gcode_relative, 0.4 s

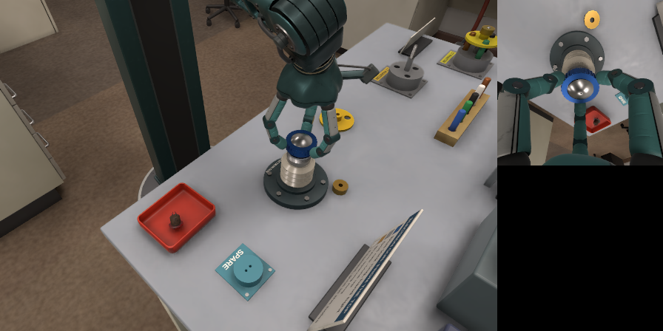R 556 -39 119, 3 -6 -100, 49 -87 7, 48, tips 0 -32 152, 29 17 152, -27 16 152. Base. Camera 831 -360 516, -53 40 -74, 62 79 -2

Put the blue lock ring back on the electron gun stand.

G91 G1 X0.1 Y0.3 Z-8.5 A0.1 B-0.1 C12.4 S33.3
